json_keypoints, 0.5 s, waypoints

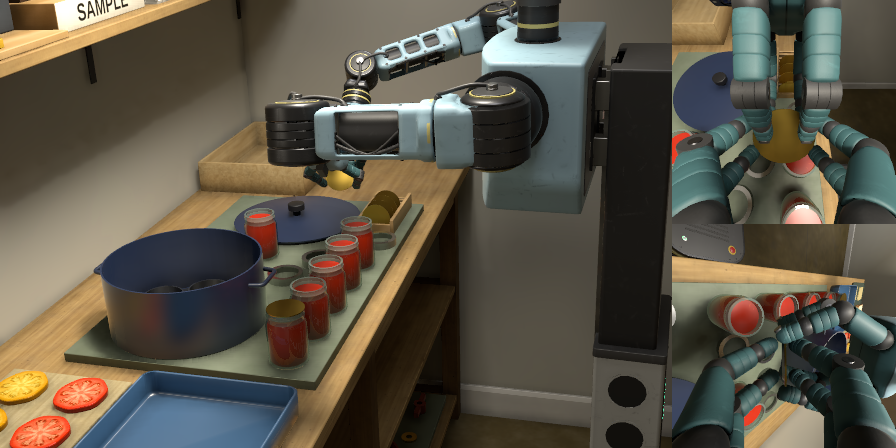R 458 -213 216, -3 70 -71, -3 71 70, 9, tips 19 -13 131, 19 12 131, -19 13 131, -19 -13 131. L 458 -196 208, 3 -72 -70, -100 -4 0, 49, tips 19 33 131, 19 -33 131, -19 -33 131, -19 33 131. Base. Camera -155 1386 777, 34 -86 -37, -94 -35 -6
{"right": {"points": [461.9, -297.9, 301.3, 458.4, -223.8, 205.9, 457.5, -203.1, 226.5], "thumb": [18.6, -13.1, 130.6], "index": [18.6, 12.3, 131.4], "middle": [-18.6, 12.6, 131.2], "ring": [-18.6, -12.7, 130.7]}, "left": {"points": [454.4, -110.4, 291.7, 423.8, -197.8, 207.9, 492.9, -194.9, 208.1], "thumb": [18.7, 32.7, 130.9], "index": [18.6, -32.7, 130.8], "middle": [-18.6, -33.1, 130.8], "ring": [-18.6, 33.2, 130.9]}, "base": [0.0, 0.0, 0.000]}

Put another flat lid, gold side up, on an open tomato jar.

{"right": {"points": [462.9, -355.1, 339.0, 460.3, -289.6, 237.3, 459.1, -265.2, 258.0], "thumb": [18.6, -13.5, 130.7], "index": [18.6, 14.7, 131.3], "middle": [-18.6, 14.2, 131.1], "ring": [-18.6, -14.3, 130.7]}, "left": {"points": [454.3, -110.4, 291.6, 431.2, -197.4, 207.9, 485.4, -195.2, 208.1], "thumb": [18.6, 30.7, 130.5], "index": [18.6, -30.1, 131.2], "middle": [-18.6, -29.5, 130.3], "ring": [-18.6, 29.6, 130.3]}}
